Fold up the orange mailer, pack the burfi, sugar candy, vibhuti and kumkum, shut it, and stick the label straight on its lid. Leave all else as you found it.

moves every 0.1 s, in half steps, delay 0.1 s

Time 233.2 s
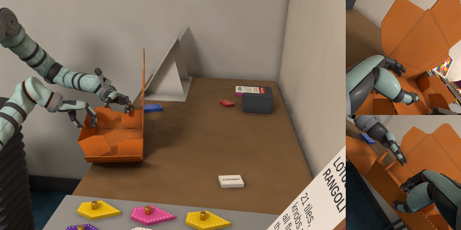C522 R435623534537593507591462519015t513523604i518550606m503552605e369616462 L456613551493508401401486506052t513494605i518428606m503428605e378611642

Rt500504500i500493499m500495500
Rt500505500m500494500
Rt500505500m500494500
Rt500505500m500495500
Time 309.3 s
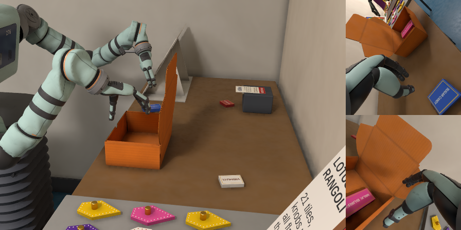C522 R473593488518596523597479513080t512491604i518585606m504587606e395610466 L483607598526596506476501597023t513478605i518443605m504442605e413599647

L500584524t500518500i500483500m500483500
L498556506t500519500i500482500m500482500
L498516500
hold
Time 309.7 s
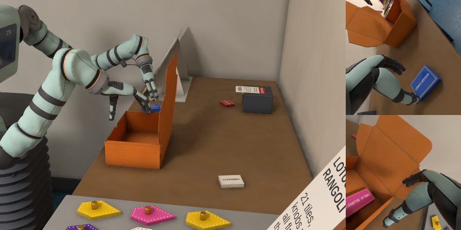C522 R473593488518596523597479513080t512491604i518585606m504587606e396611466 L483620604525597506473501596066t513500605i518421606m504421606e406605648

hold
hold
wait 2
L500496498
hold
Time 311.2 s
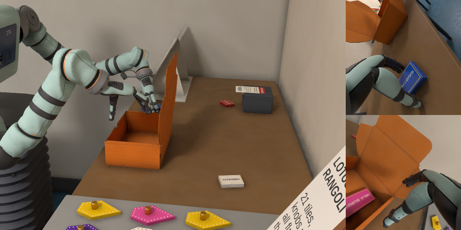C522 R473593488518596523597479513080t512491604i518585606m504587606e396611466 L483633603525597506473500596074t513504605i518417606m504417605e402611644

Lt500498500i500502500m500502500
Lt500496500i500504500m500505500
Lt500496500
Lt500496500i500505500m500505500
Lt500496500i500505500m500505500
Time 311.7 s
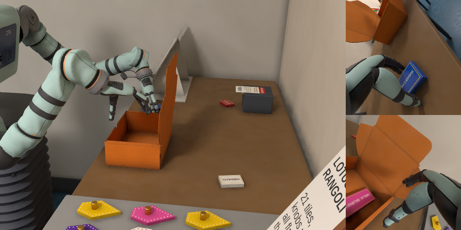C522 R473593488518596523597479513080t512491604i518585606m504587606e396611466 L483633603525597506473500596068t513501605i518419605m504421605e402611644

Lt500496500i500505500m500505500
Lt500496500i500506500m500505500
Lt500496500i500506500m500505500
L498498500t500496500i500506500m500505500
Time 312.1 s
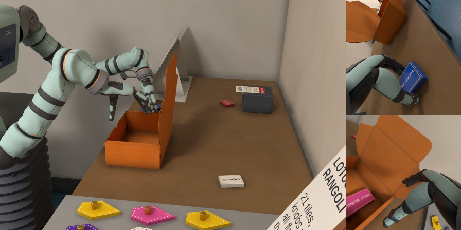C522 R473593488518596523597479513080t512491604i518585606m504587606e396611466 L483633603525597506473501596058t513496605i517423605m504427605e402611644

Lt500496500i500506501m500505500
Lt500496500i501506501m500505500
Lt500496500m500505500
Lt500501500i501504500m500500499
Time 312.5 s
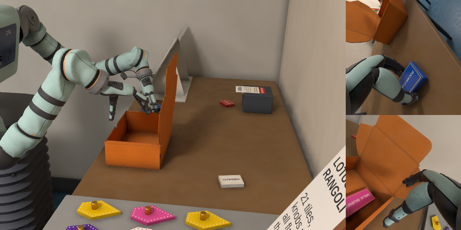C522 R473593488518596523597479513080t512491604i518585606m504587606e396611466 L483632603525597506473501596050t513493605i517427606m504432606e402611644

hold
Lm500499500
Li500504500
hold
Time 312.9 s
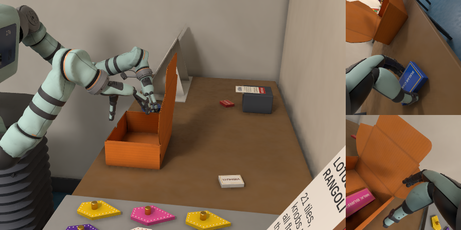C522 R473593488518596523597479513080t512491604i518585606m504587606e396611466 L483632603525597506473501596051t513494605i518428605m504432605e402611644

hold
Li500504500
L498496502
L498478502i500504500
L498454500i500505500
L498426498i500505500
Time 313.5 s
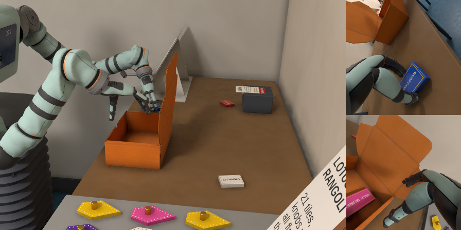C522 R473593488518596523597479513080t512491604i518585606m504587606e396611466 L483630603525597507473500596049t513494605i517432605m504431606e403610645

L498404496i500505500
L497400486500502500500i500505500e541456511
L496406472500506500500i500506500e544458499
L496430444500512500500i500506500e547466480
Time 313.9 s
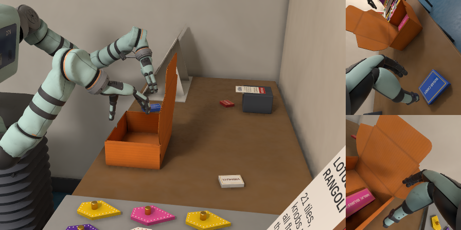C522 R473593488518596523597479513080t512491604i518585606m504587606e396611466 L483610601525597507474500597046t513494605i517438605m504431606e409602649

L494456418500516500500i500506500e543476463
L491478404498516500500i500506500e538490451
L489492401498516500500i500506500e532498441
L488500399500518500500i500506500e529500436
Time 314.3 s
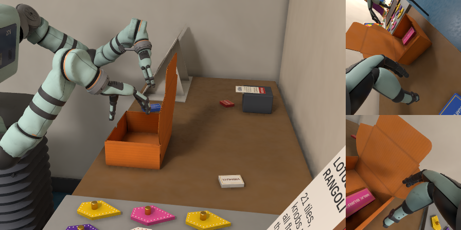C522 R473593488518596523597479513080t512491604i518585606m504587606e395610466 L482602583526597504485500599042t513493605i517446606m504432606e418596642

L489500401500518500500i500506500e527498434
L491500400498518500500i500506500e525498432
L491500400498518500500i500506500e521494428
L489500401500516498500t500499500i500506500e519492426
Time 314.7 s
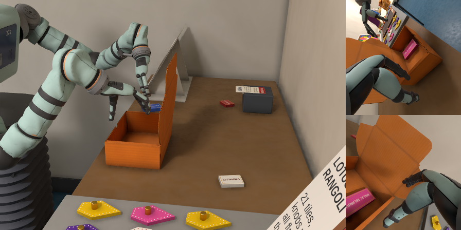C522 R473593488518596523597479513080t512491604i518585606m504587606e396611466 L480603560525597500499500600038t513493605i517453606m504432606e424596628

L489500401500516498500t500490499i500506497m500504499e515490427
L491500402498518500500t500497500i500503500m500503500e514486425
L491500408498516500500t500494500i500501500m500505500e509484427
L492500444t500494500m500505500
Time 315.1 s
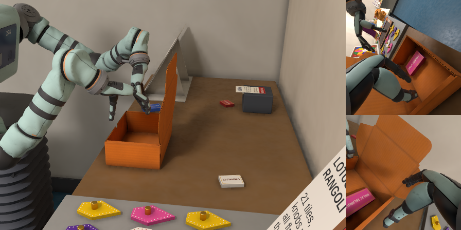C522 R473593488518596523597479512080t512491604i518585606m504587606e396611466 L478604538525597497512500599029t513488604i517459605m504434605e428593612

L495496484498502498500m500505500
L498496502t500494500m500505500
Lt500494500m500505500
Lt500494500m500505500
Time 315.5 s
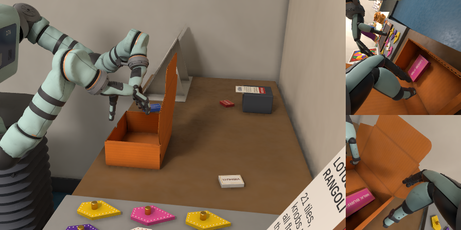C522 R473593488518596523597479513080t512491604i518585606m504587606e395611466 L478604534525597496514500599019t513482605i517459605m504441605e429592606

Lt500494500m500505500
Lt500494500m500505500
Lt499495500m500505500
Lt499495500m500505500
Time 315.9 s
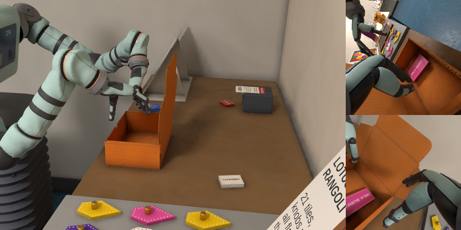C522 R473593488518596523597479512080t512491604i518585606m504587606e395611466 L478604533525597496514500599009t513474605i517459605m504447605e429592607

Lt500495500m500505500
Lt500498500i500498501m500502500
L501496534500496500500t500505500i500485501m500495500
L504496580500488500500i500487500
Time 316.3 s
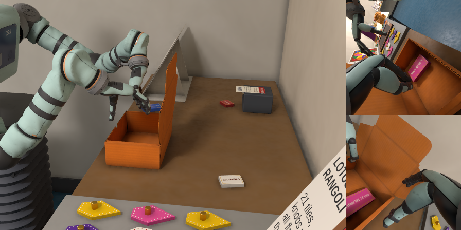C522 R473593488518596523597479513080t512491604i518585606m504587606e395611466 L478604534526597496514500599003t513470605i517458606m504451606e429592607

L506496606500482502500t500503500i500490500m500497500
L506498612500482502500i500497499
L508498610500482502500t500503500i500496500m500497500e481512570
L506496608500480504500t500503500i500497500e479510566
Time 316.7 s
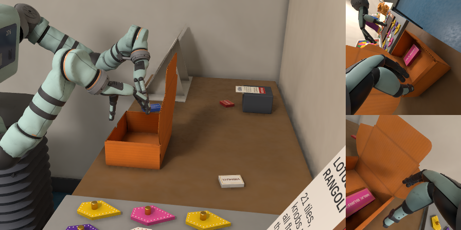C522 R473593488518596523597479513080t512491604i518585606m504587606e395611466 L480604557525597499501501600015t513475605i517446605m504447605e426595622

L506496608502480504500t500505500i500496500m500495500e477504568
L508498610502482502500t500502500e475500566
L508498610500482502500t500505500i500496500m500495500e473500562
L506500608500482502500t500509500i500491500m500491500e470500558
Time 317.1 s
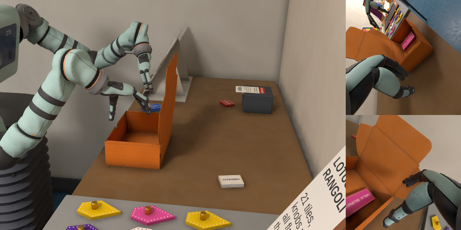C522 R473593488518596523597479513080t512491604i518585606m504587606e395610466 L481604581524597503487501599024t512479605i517442605m504442606e420597637

L505518600502482502500t500514500i500487500m500487500e468506549
L505540590502482502500t500517500i500484500m500484500e461518535
L502566560500488502500t500516500i500485500m500485500e461534511
L502588526e463544487
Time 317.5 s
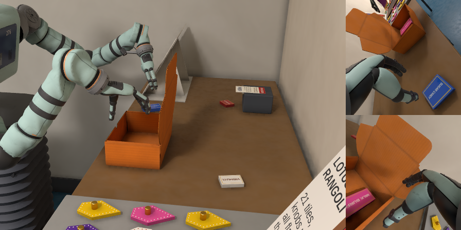C522 R473593488518596523597479513080t512491604i518585606m504587606e395611466 L483610601522597505474501597055t512494605i517426606m504426606e412599649

L498570506e477534482
L498528500
hold
hold
